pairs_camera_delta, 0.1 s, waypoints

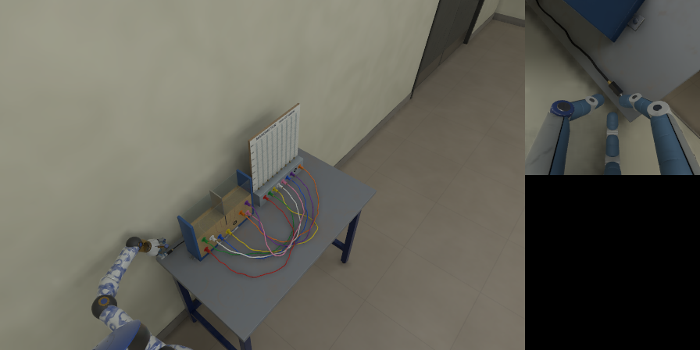R -529 396 1988, 29 28 91, -44 89 -13, 25, tips 0 -22 147, 17 10 146, -17 10 147. Base. Camera 1768, -3 -69 -72

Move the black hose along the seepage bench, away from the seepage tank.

position x=+7 y=-2 z=+10 rotation rx=-0.2 ry=-0.5 rz=-0.2 grip=-1 thumb thumb_x=+0 thumb_y=+1 thumb_z=+0 index index_x=+0 index_y=+0 index_z=+0 middle middle_x=-1 middle_y=+0 middle_z=+0 | base forward=+0 left=+0 turn_left=+0.0
